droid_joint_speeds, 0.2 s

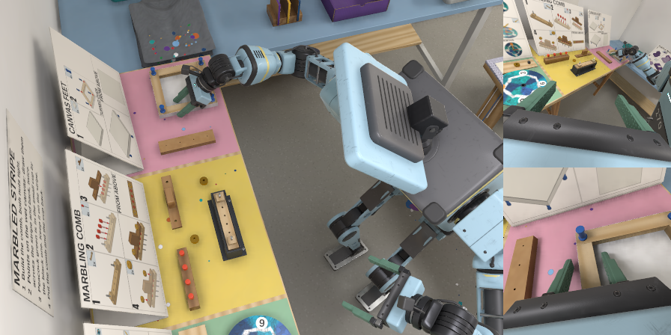R joints 6 57 42 106 -125 62 12, 462 -653 22, 70 -23 -67, -31 -95 0, 52. L joints 77 50 -7 128 -75 77 1, 432 176 256, 30 -86 -41, -92 -38 13, 110. Torso joints 349. Base. Camera 817 310 1321, -28 -42 -86, -83 56 0

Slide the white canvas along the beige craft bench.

[0.00, 0.00, 0.00, 0.00, 0.00, 0.00, -0.01, 0.89, 0.00, 0.00, 0.00, 0.00, 0.00, 0.00, 0.00, 0.00, 0.000, 0.000, 0.000, 0.00]
